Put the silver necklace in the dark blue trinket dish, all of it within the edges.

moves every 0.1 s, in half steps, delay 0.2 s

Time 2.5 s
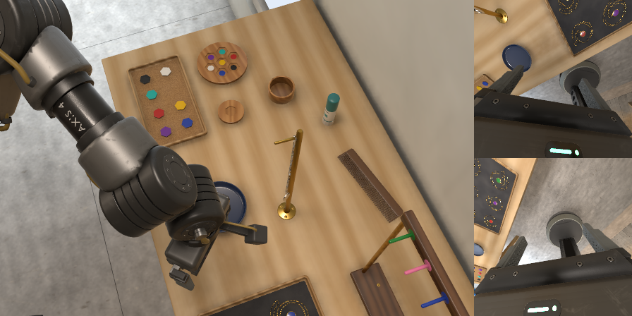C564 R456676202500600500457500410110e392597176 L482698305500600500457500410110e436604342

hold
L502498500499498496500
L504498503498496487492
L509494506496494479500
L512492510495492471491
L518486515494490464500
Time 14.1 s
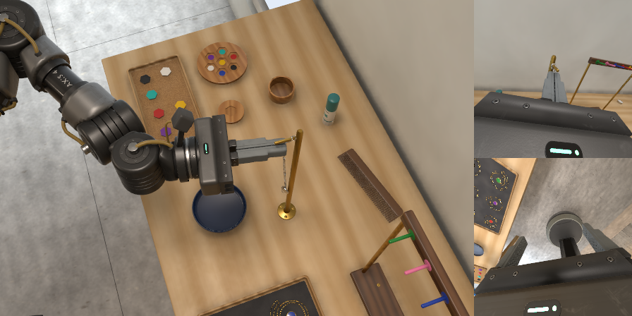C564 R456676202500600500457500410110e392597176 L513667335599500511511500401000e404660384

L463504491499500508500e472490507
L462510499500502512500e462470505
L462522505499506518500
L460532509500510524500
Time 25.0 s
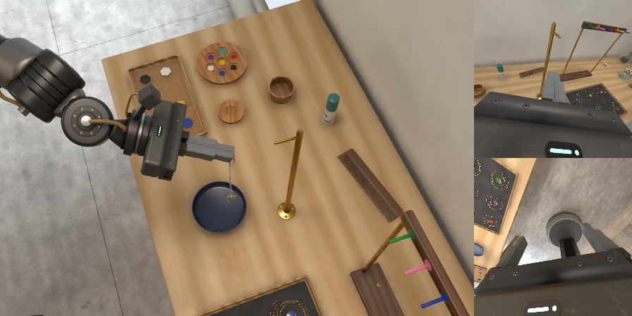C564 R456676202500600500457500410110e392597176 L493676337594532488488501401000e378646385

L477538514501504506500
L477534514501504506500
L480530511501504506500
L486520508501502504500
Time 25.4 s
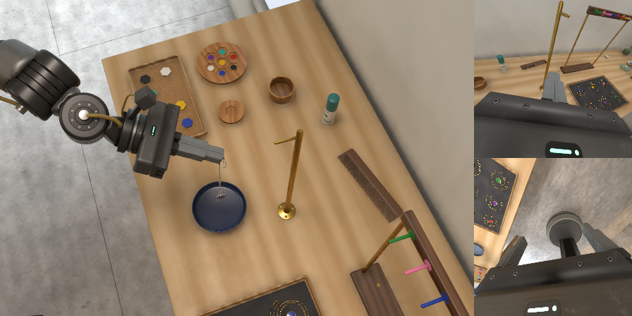C564 R456676202500600500457500410110e392597176 L489683340592536486485500401000e372648385

L493512505501502504500
hold
hold
hold
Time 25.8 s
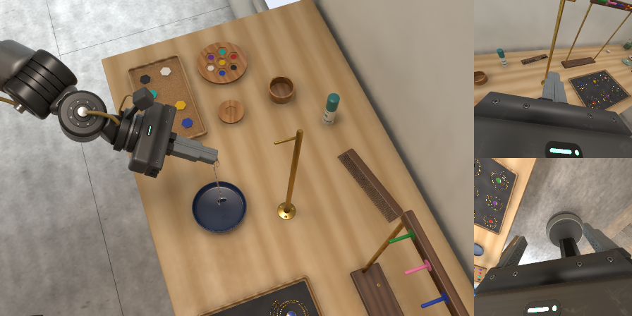C564 R456676202500600500457500410110e392597176 L487686341591539485484501401000e370648385

hold
hold
hold
hold
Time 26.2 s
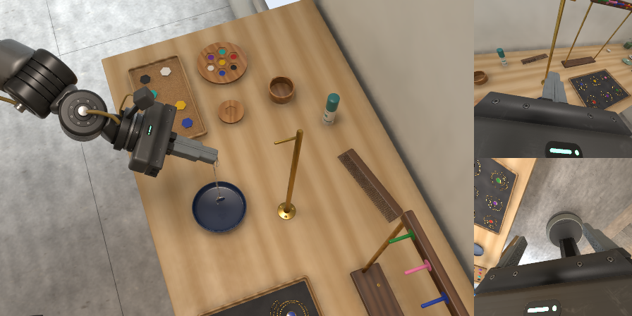C564 R456676202500600500457500410110e392597176 L487686341591539485484501401000e370648385

hold
hold
L498508498
L499516496502500502500
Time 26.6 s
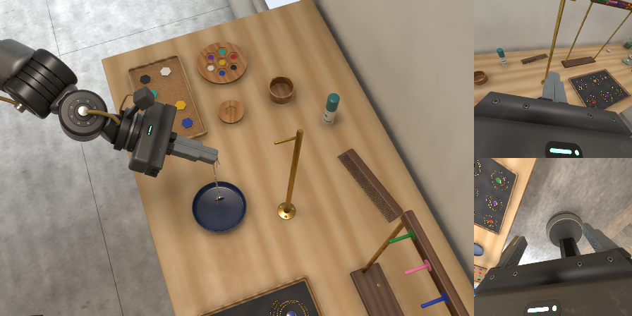C564 R456676202500600500457500410110e392597176 L487686341591539485484501401000e371648385

L499524494501500506500e514510502
L501528494501500508500e516504503
L499530492501500508500e518500501
L498528489503500507500e518498501
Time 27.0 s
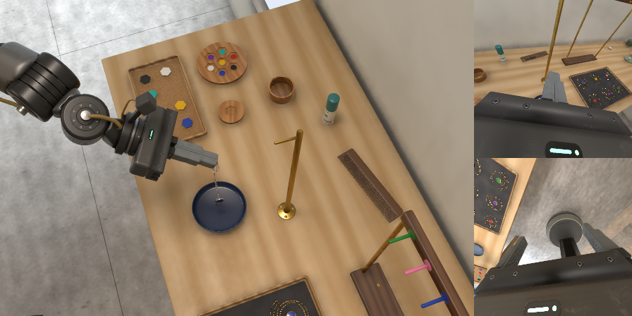C564 R456676202500600500457500410110e392597176 L487690340590542485484501401000e372649386

L499526486503500507500
L498524487501500506500
L498526487501500508500
L498526489501500508500
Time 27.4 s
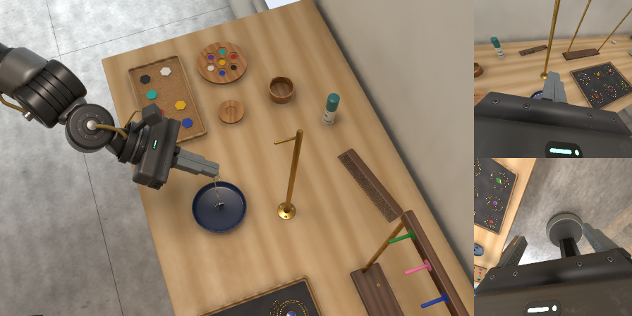C564 R456676202500600500457500410110e392597176 L486696338587547486484501401000e376649386

L498530489501500508500
L497536493503500509500
L499548496502500511500
L498558498503500515500
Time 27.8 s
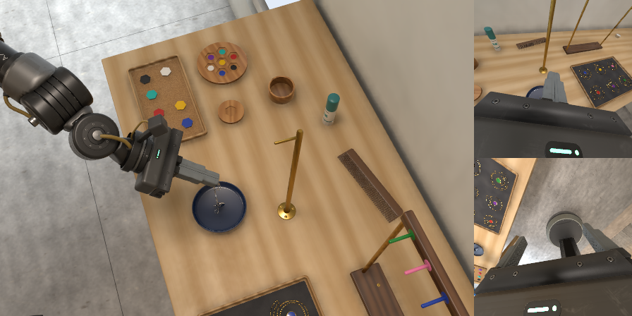C564 R456676202500600500457500410110e392597176 L486702336585551486484501401000e380649386

L498568500503500519500
L498572500503500519500
L496578501503500519500e543514498
L496578501504500521500e545516498
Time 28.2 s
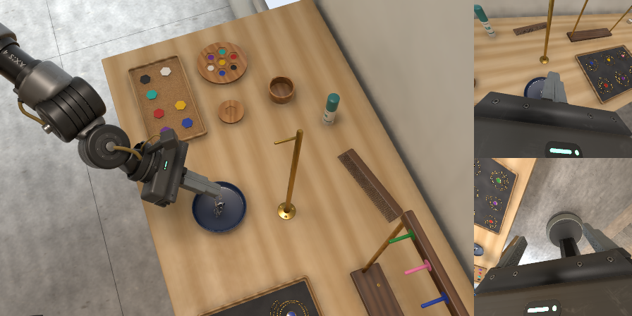C564 R456676202500600500457500410110e392597176 L486716336578561487483501401000e387650386

L495576503504500521500
L496568501503500519500
L496558501501500514500
L498546500502500513500
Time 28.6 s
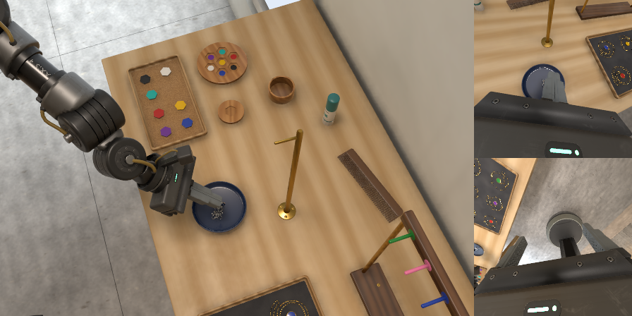C564 R456676202500600500457500410110e392597176 L485731336569571489483501401000e396652385

L498532500503500509500
L500520500
L500510500502500502500
hold
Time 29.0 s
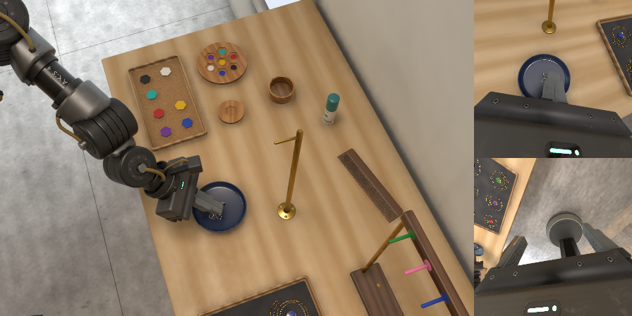C564 R456676202500600500457500410110e392597176 L485736337566575489483501401000e400654385

hold
L498498500
hold
hold
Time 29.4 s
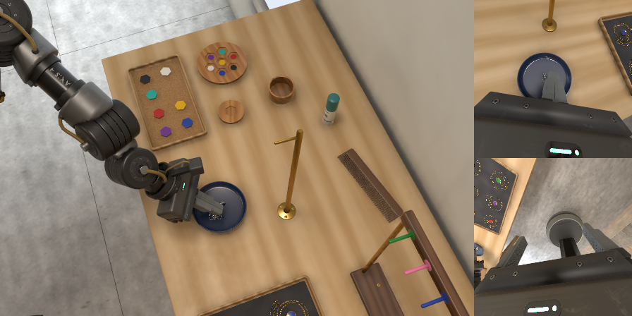C564 R456676202500600500457500410110e392597176 L485737336565575490483501401000e401654385

hold
hold
hold
hold
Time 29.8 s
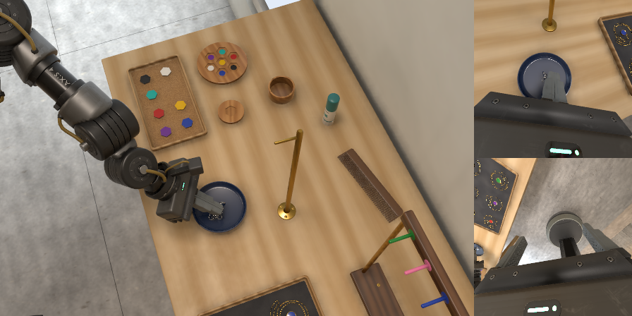C564 R456676202500600500457500410110e392597176 L485737336565575490483501401000e401654385

hold
hold
hold
hold
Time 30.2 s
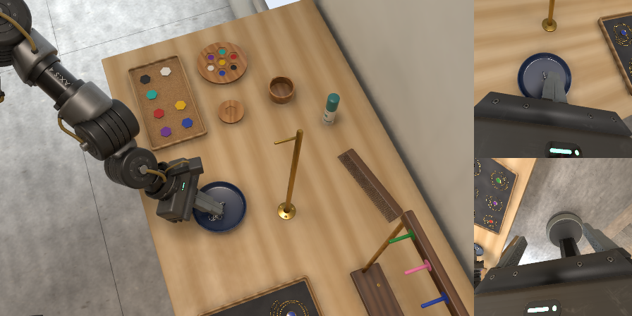C564 R456676202500600500457500410110e392597176 L485737336565575490483501401000e401654385

hold
hold
hold
hold
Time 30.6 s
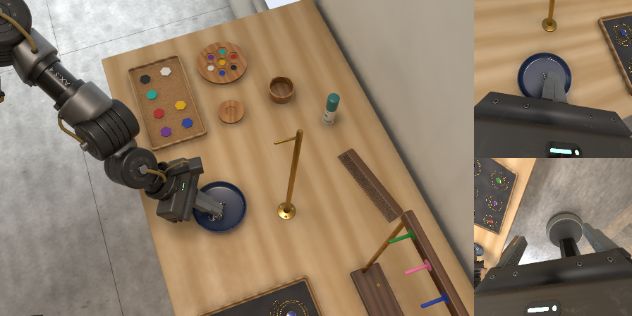C564 R456676202500600500457500410110e392597176 L485737336565575490483501401000e401654385

hold
hold
hold
hold
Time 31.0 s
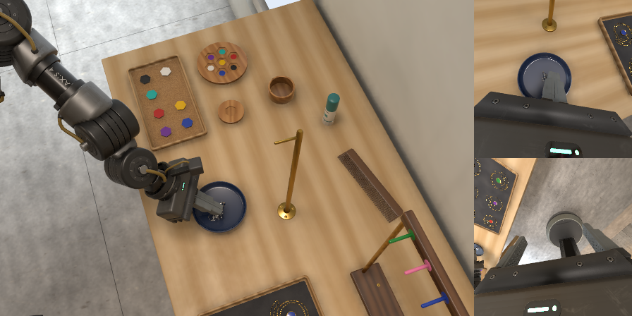C564 R456676202500600500457500410110e392597176 L485737336565575490483501401000e401654385

hold
hold
hold
L500500500500500500522
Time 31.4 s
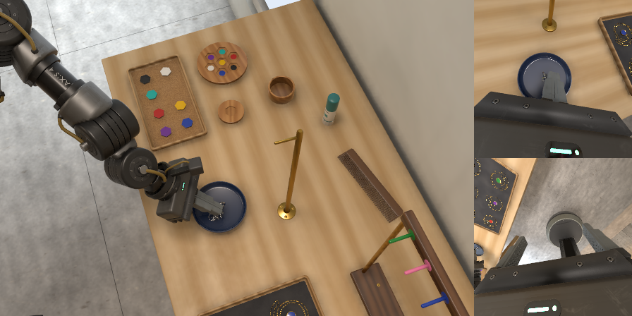C564 R456676202500600500457500410110e392597176 L485737336565575490483501401000e401654385

hold
hold
hold
L500498500500500500508
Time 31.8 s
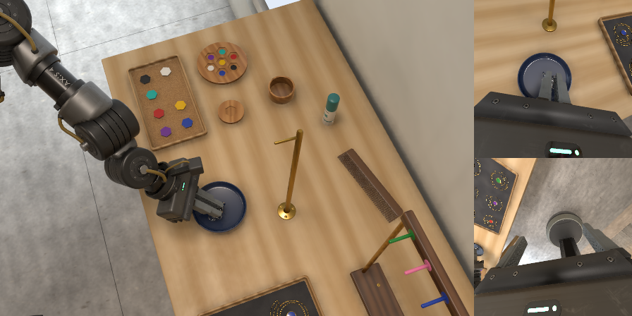C564 R456676202500600500457500410110e392597176 L485737337565575490483501401021e401654385

L498494500
L494486501500500500507
L487472502
L483456503500498500508
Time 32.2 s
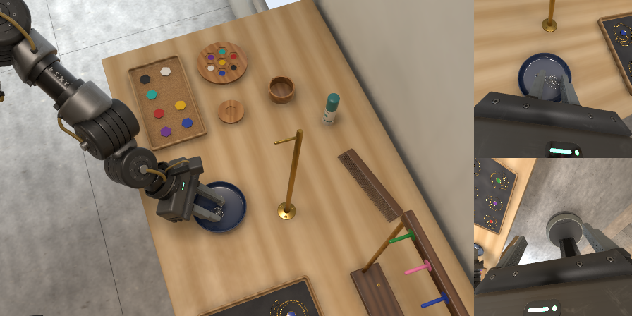C564 R456676202500600500457500410110e392597176 L485736337565575490483501401036e400653385

L477440504
L471426503500500500505e451474503
L469418505
L469416505500500500506
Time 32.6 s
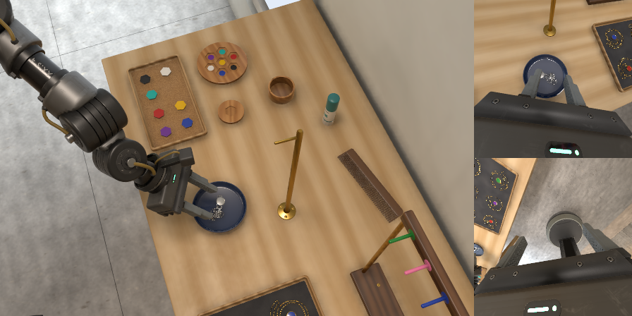C564 R456676202500600500457500410110e392597176 L480725337565575490484501401049e393649385

L473428505
L479444502
L487466502
L496484501
